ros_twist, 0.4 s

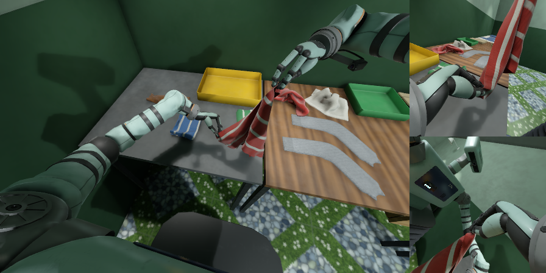R 448 -71 1173, -47 48 -74, -52 53 67, 0, tips 10 35 104, 17 33 102, 2 41 107. L 468 63 915, -59 -56 -58, -71 70 4, 0, tips 13 -36 105, 18 -45 106, 3 -38 103. Base. Head 14 49. Camera 121 19 1384, 56 16 -81, 25 -97 -3

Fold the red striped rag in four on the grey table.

right_twist: {linear: {x: 0.030, y: -0.048, z: -0.028}, angular: {x: -0.02, y: -0.02, z: -0.41}}
right_gripper: {position: 0.000}
right_thumb: {thumb_x: 0.000, thumb_y: 0.000, thumb_z: 0.000}
right_index: {index_x: 0.000, index_y: 0.000, index_z: 0.000}
right_middle: {middle_x: 0.000, middle_y: 0.000, middle_z: 0.000}
left_twist: {linear: {x: 0.020, y: 0.076, z: 0.087}, angular: {x: 0.16, y: -0.58, z: 0.26}}
left_gripper: {position: 0.000}
left_thumb: {thumb_x: 0.000, thumb_y: 0.000, thumb_z: 0.000}
left_index: {index_x: 0.000, index_y: 0.000, index_z: 0.000}
left_middle: {middle_x: 0.000, middle_y: 0.000, middle_z: 0.000}
cmd_vel: {linear: {x: 0.000, y: 0.000}, angular: {z: 0.000}}
head: {pan: 0.00, tilt: 0.00}
